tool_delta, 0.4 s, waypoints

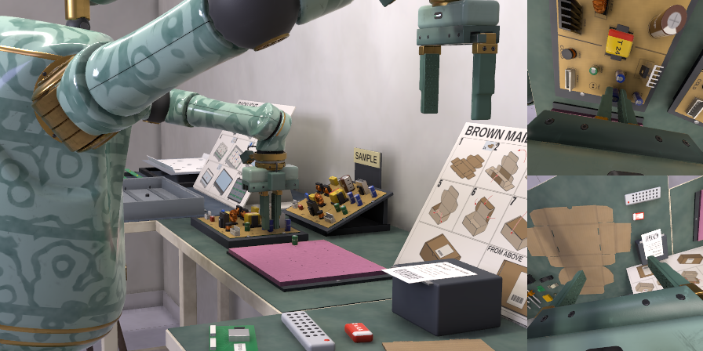R 227 51 937, 0 100 0, -28 0 96, 110. L 14 334 1620, 0 100 1, 93 -1 37, 11. Base. Camera 374, 0 14 99, 100 0 0

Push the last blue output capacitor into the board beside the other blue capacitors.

R499501500500500500500 L500499516501500500489 B500500500
